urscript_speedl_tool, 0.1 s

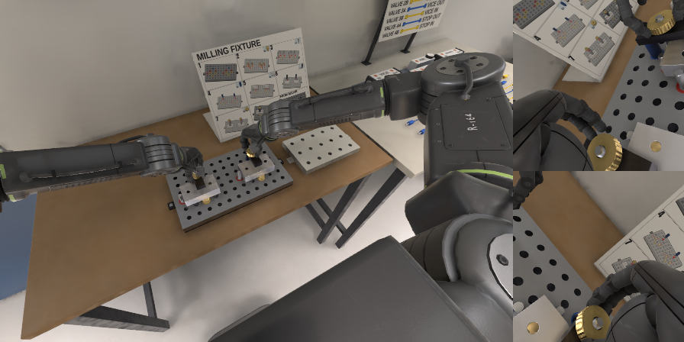R -13 492 454, 0 100 0, -63 0 77, 26, tips 9 21 104, 21 58 105, 6 61 105, -8 34 50, -18 33 45. L -171 491 372, 0 100 0, -9 0 -100, 46, tips 13 -10 104, 20 -69 105, 5 -69 105, -8 -34 55, -18 -32 50. Base. Camera 583, 0 79 61, 100 0 0

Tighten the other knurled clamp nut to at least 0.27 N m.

speedl(in_tool([-0.005, 0.001, 0.001, 0.02, 0.01, 0.59]), a=5) # right
rq_move(220) # right
set_thumb([0.000, 0.000, 0.000]) # right
set_index([0.000, 0.000, 0.000]) # right
set_middle([0.000, 0.000, 0.000]) # right
set_ring([0.000, 0.000, 0.000]) # right
set_little([-0.003, 0.011, -0.015]) # right
speedl(in_tool([0.000, 0.000, 0.000, 0.00, 0.00, 0.00]), a=5) # left
rq_move(109) # left
set_thumb([0.000, 0.000, 0.000]) # left
set_index([0.000, 0.000, 0.000]) # left
set_middle([0.000, 0.000, 0.000]) # left
set_ring([0.000, 0.000, 0.000]) # left
set_little([0.000, 0.000, 0.000]) # left
set_base([0.000, 0.000, 0.00])
